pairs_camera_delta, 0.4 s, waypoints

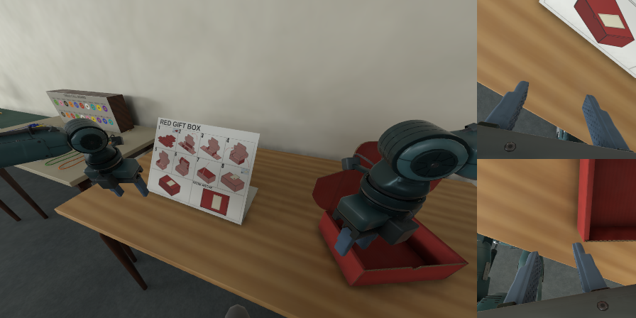R 220 165 310, 0 85 53, 96 -14 23, 39. L -322 100 487, 0 72 70, 100 0 0, 67. Base. Camera 1244, 0 -85 -53

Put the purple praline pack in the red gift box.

R: position x=+0 y=+0 z=+0 | L: position x=+0 y=+0 z=+0 | base forward=+21 left=+50 turn_left=-0.5
